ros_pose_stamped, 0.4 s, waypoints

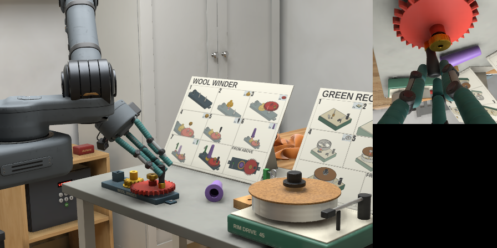R 438 -29 89, 37 -63 -69, 58 73 -36, 24. Base. Camera -551 -1209 482, 66 73 -18, 74 -68 -2
pose: {position: {x: 0.4381, y: -0.0291, z: 0.0894}, orientation: {x: 0.237, y: 0.887, z: -0.279, w: 0.281}}
gripper: {position: 0.0240}
base: {forward: 0.0000, left: 0.0000, turn_left: 0.000}

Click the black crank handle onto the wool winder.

pose: {position: {x: 0.4375, y: -0.0299, z: 0.0885}, orientation: {x: 0.237, y: 0.885, z: -0.281, w: 0.284}}
gripper: {position: 0.0402}
base: {forward: 0.0000, left: 0.0001, turn_left: 0.000}
